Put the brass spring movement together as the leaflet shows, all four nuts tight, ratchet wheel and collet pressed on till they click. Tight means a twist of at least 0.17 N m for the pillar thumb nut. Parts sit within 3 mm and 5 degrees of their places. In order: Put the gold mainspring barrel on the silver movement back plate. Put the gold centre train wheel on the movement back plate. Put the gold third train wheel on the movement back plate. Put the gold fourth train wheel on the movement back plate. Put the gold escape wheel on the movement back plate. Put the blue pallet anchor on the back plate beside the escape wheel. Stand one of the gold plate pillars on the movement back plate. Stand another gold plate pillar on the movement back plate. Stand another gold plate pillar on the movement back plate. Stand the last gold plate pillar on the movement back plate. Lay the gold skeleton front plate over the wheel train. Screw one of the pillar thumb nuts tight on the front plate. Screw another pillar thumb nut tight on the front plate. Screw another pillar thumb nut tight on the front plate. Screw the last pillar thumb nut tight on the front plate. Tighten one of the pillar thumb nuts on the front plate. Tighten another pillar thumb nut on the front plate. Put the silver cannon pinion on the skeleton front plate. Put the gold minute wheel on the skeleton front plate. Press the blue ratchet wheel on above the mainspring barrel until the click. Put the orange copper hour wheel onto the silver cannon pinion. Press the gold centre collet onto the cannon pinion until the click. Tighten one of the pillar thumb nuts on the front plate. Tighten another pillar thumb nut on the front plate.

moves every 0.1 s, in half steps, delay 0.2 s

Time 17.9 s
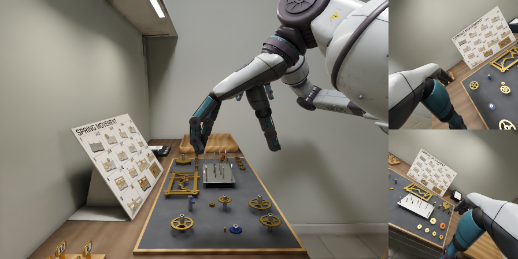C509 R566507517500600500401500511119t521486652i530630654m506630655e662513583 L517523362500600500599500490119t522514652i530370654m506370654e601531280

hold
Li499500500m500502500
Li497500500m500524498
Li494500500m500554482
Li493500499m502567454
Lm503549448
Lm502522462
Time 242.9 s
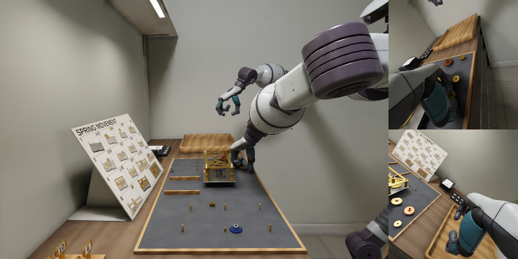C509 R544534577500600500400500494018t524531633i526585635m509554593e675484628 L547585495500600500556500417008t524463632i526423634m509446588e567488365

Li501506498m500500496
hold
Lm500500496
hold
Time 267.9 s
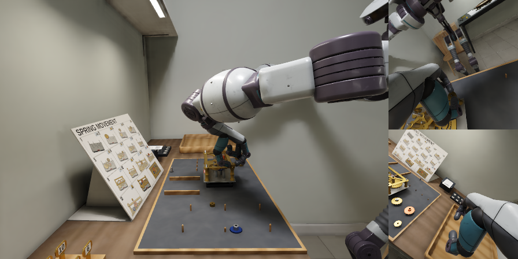C509 R545534577500600500400500494018t524531633i526585635m509554593e675484628 L529565451500600501403500474007t530461632i526424635m509444578e568491362

L500502502498572500500e480490561
L499502504498554500500t498482492
hold
hold
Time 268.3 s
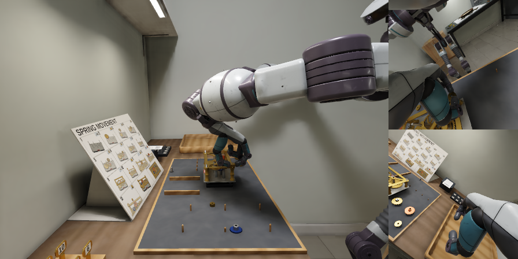C509 R545534577500600500400500494018t524531633i526585635m509554593e675484628 L529565450500600501400500505006t532460632i527425635m509444578e565490369

Lt496483493
Lt497487495i503515492
Lt499496499i501506498
Lt501500500i500501500
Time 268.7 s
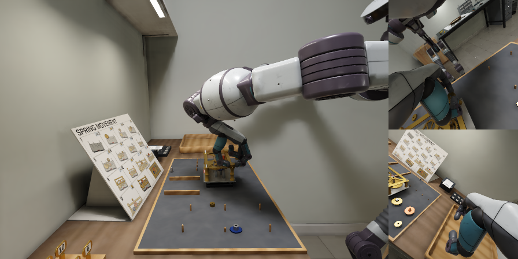C509 R545534577500600500400500494018t524531633i526585635m509554593e675484628 L529565450500600501400500509005t530460632i527425635m509444578e565490370

Lt501501500i500499500
hold
Lt499501499i500500499
Lt499503499i500498499
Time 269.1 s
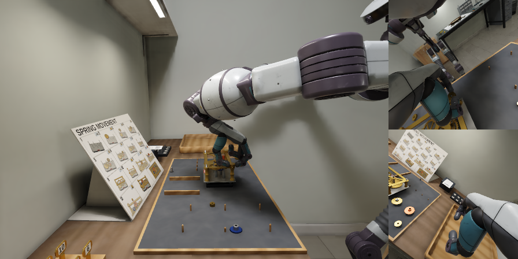C509 R545534577500600500400500494018t524531633i526585635m509554593e675484628 L529565450500600500400500509008t532462633i526422635m509444578e565490370

Lt497506501i499495499m500501504
Lt494507502i499494500m500502509
Lt494503501m500502509
Lt496500500i500499500m500501509
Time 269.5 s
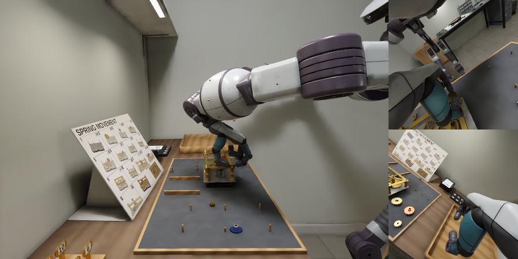C509 R545534577500600500400500494018t524531633i526585635m509554593e675484628 L529565451500600500400500509014t530466632i526419634m509445580e565490371

Lt498498500i500501501m500500506
hold
Lm500499502
hold
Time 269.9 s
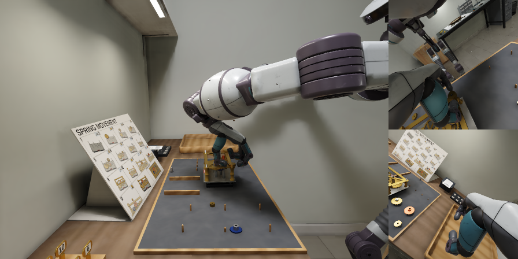C509 R545534577500600500400500494018t524531633i526585635m509554593e675484628 L529565451500600500400500509015t525467633i526417635m509446591e565490371

hold
L495498497500470500500
L491496495500444500500e512504458
L491496493500456500500
hold
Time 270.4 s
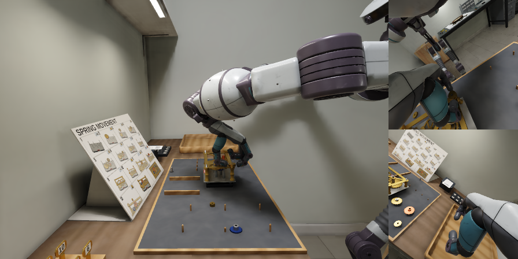C509 R545535577500600500400500494018t524531633i526585635m509554593e675484628 L528565451500600499400500494015t525466633i526417636m509445592e566491367

Li500500499
hold
Li500501499
hold
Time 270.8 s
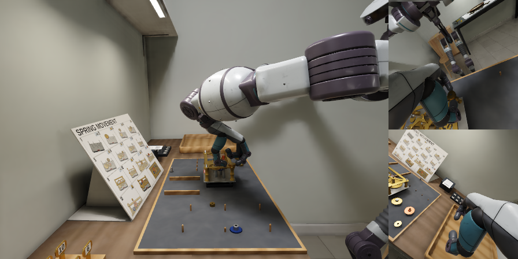C509 R545534577500600500400500494018t524531633i526585635m509554593e675484628 L528564450500600499402500481015t525466633i525416636m509445592e567491365

hold
L505502503t499497500i500500499
L507504507t499496500i500499500
L505504505i500499500
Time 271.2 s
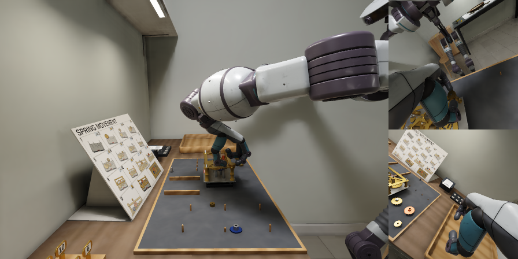C509 R545534577500600500400500494018t524531633i526585635m509554593e675484628 L528564450500600500402500481015t525466633i525416635m509445592e567491365

Lt500497500
Lt500503499
Lt501498498i501505499m500500499
Lt501490495i502512495m500500496
Lt502482492i503518492
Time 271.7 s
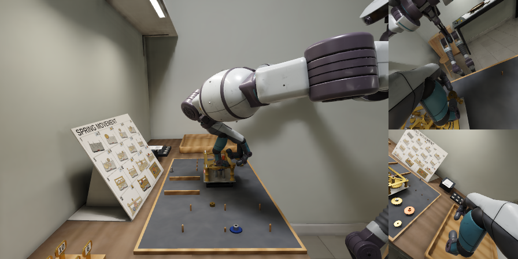C509 R544534577500600500400500494018t524531633i526585635m509554593e675484628 L529565451500600500402500481013t524464633i526416635m509445592e567491365

Lt502482492i503516492m500500496
Lt502481492i503516493m500500496
Lm500500496
Li503517492m500500496
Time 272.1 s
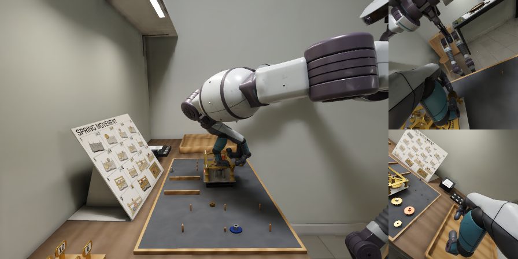C509 R544534577500600500400500494018t524531633i526585635m509554593e675484628 L528565451500600500402500481007t524461632i526421633m509445588e567491365

L502502500500504500500m500500496
L502502500502524500500m500500496
L504502499500544500500e490494532
L504502499500554500500m500499497
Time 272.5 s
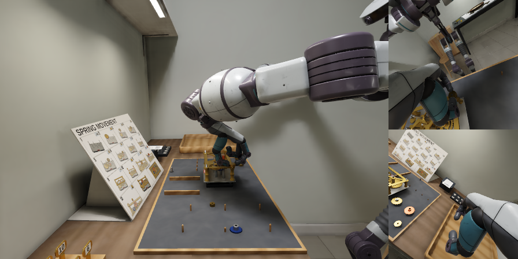C509 R544534577500600500400500494018t524531633i526585635m509554593e675484628 L528565451500600500401500485006t525460632i526421634m509445583e566491366

L504502499500554500500
L504502497498534500500
L502502498498514500500
hold
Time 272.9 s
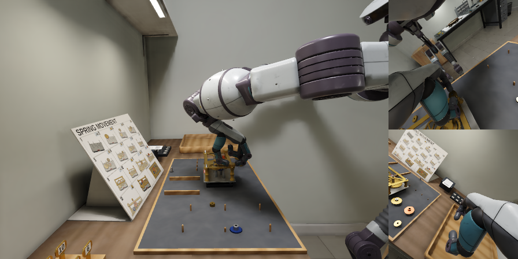C509 R545535577500600500400500494018t524531633i526585635m509554593e675484628 L529565451500600501402500520007t527460632i526421634m509444579e564490373

hold
L501504496500524500500e496488515
L503504495500544500500e493470525
L501504496500534500500
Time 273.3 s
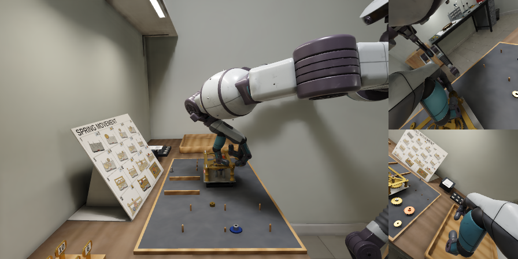C509 R545534577500600500400500494018t524531633i526585635m509554593e675484628 L529565451500600500403500524007t527460632i526421634m509444579e564489374

hold
hold
hold
Lt499491496i502509496
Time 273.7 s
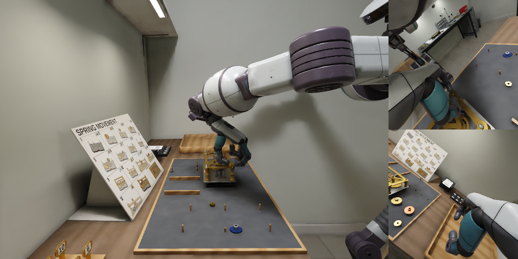C509 R545535577500600500400500494018t524531633i526585635m509554593e675484628 L529565451500600500409500542007t527460632i526421634m509444579e563486377

Lt501500500i500501500
Lt500501500i500499500
L499504496500502500500
Lt500501500i500499500
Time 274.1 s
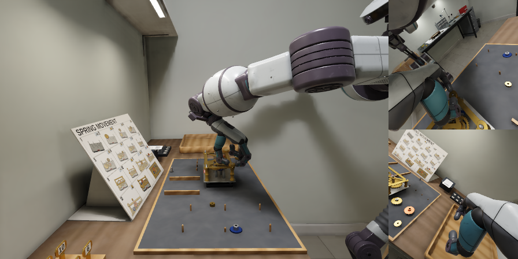C509 R545534577500600500400500494018t524531633i526585635m509554593e675484628 L529565451500600500409500542009t527461633i526420634m509444579e563486376

Li500499500
Lt500502500i499497500
Lt500502500
Li500499500
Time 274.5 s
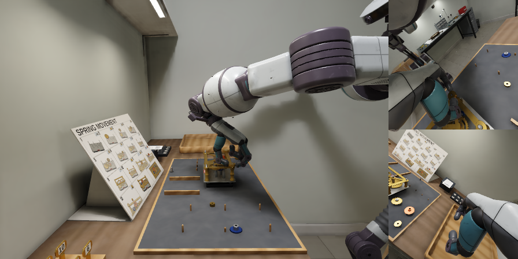C509 R544534577500600500400500494018t524531633i526585635m509554593e675484628 L529565451500600500410500543011t527463633i526419634m509444579e563486376

Li500501500
Lt499502500m500501503
Lt498502500i500500501m500501508
Lm500502509
Lt498501501m500501509
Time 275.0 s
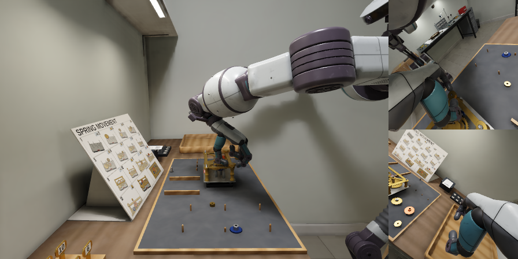C509 R544534577500600500400500494018t524531633i526585635m509554593e675484628 L529565451500600500410500543013t527465633i526418634m509445581e563486376

Lm500500506
hold
Lm500499502
L500492500t500503500i500497500
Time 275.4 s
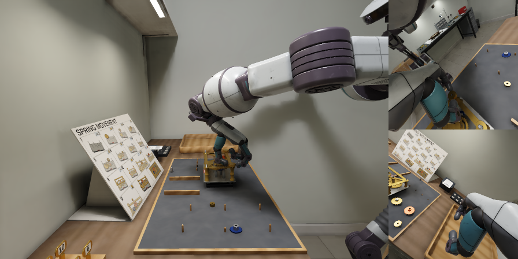C509 R545534577500600500400500494018t524531633i526585635m509554593e675484628 L529565451500600500410500543014t524466633i526417635m509446592e564486376

L500478500t500504500i500496500
L501464504500496500500e500476500
L504454514500488500500e501454504
L507460523500478500500e499452510
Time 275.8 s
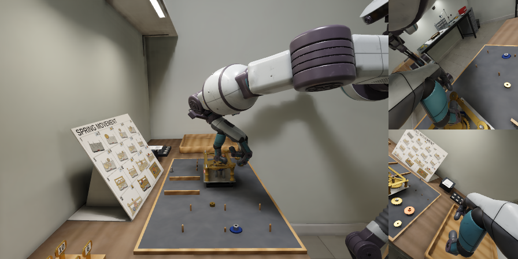C509 R544534577500600500400500494018t524531633i526585635m509554593e675484628 L529561451500600500409500542020t524470633i526414635m509445592e564484376

L511478533500468500500e499478508
L512496539500464500500e499500506
L512502539500462500500e498510502
L512502539502462500500e498510500
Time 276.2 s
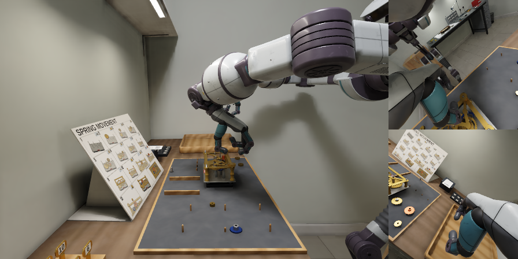C509 R545534577500600500400500494018t524531633i526585635m509554593e675484628 L532555458499600500402499522020t524470633i526413635m509445592e563478378

L514500540502462498500e500510498
L514498540502462500500e501516492
L513502538502462500500
L512502539502462500500
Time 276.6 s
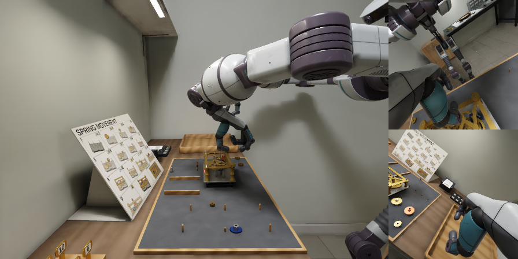C509 R545534577500600500400500494018t524531633i526585635m509554593e675484628 L534555466499600499400499493020t524470633i526413635m509445592e563480378

L512500539502462500500
L512502539502462500500
L512500541502462500500e503500490
L512500541502462500500e503496490
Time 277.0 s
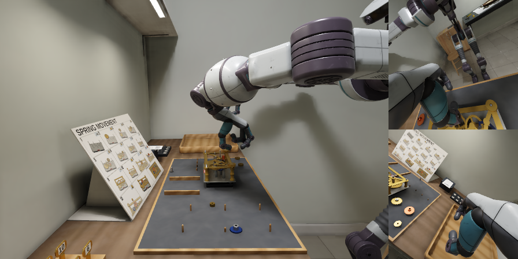C509 R544534577500600500400500494018t524531633i526585635m509554593e675484628 L537555475500600499406499465020t524470633i526413635m509445592e564482376

L512500539502462500500e504498485
L513502538502462500500e504498485
L512500539502462502500e504494485
L513500538502462502500e503490490
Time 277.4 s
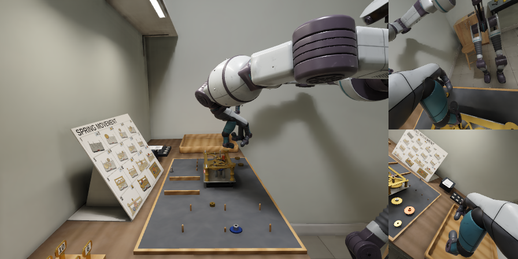C509 R544534577500600500400500494018t524531633i526585635m509554593e675484628 L540555484500600499420499441020t524470633i526413635m509445592e564481375

L513500538504462499500e504488487
L512498539504462499500
L512500539502462502500
L512502539502464502500
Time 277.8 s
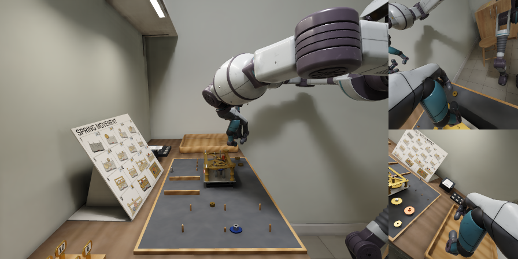C509 R545534577500600500400500494018t524531633i526585635m509554593e675484628 L542555492500600499440500420020t524470633i526413635m509445592e565478373

L514500540502464502500e502470502
L514502540502462500500e501462510
L514506540502462500500e502454516
L512524539502464502500
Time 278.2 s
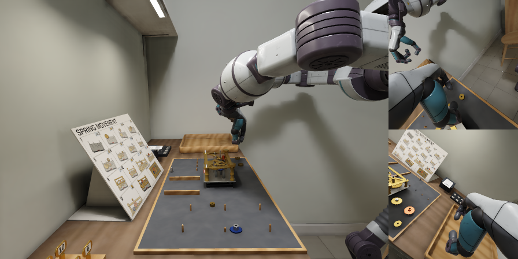C509 R544534577500600500400500494018t524531633i526585635m509554593e675484628 L545556501500600499464499407020t524470633i526413635m509445592e565471375

L511554535502468502500
L510580525502476502500e493498537
L504594514500486502500e491522534
L501584504e491532523
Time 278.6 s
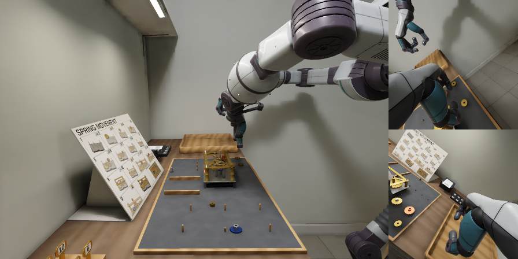C509 R545534577500600500400500494018t524531633i526585635m509554593e675484628 L548566508501600500487500401021t524470633i526413635m509445592e564466382

L502560500e494530513
L502532500e497516506
Le500506498
hold
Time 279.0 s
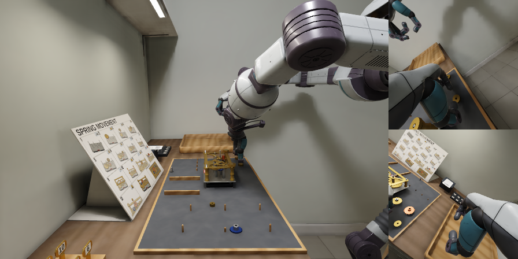C509 R544534577500600500400500494018t524531633i526585635m509554593e675484628 L548579509500600500489500401020t524470633i526413635m509445592e563472386

hold
hold
hold
hold
hold
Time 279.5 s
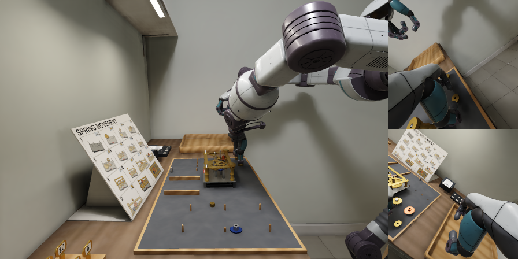C509 R545534577500600500400500494018t524531633i526585635m509554593e675484628 L548579509500600500489500401020t524470633i526413635m509445592e563472385

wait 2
L500508498
L499514496
L499516496
L498514498e499508504
L500516500e499508504
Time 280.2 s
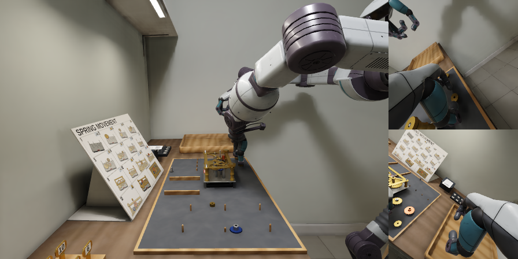C509 R545534577500600500400500494018t524531633i526585635m509554593e675484628 L548581508500600500489500401020t524470633i526413635m509445592e562474385

L500516502e499508504
L500512500e499508504
L498504500e500502500
L500504498i499499500
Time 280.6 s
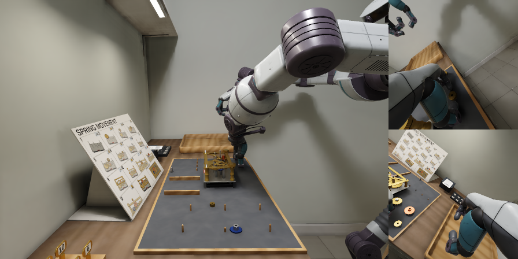C509 R545534577500600500400500494018t524531633i526585635m509554593e675484628 L548584508500600500489500401020t524470633i526414635m509445592e562476386

hold
hold
Li499499501
Lt500498500i500500501
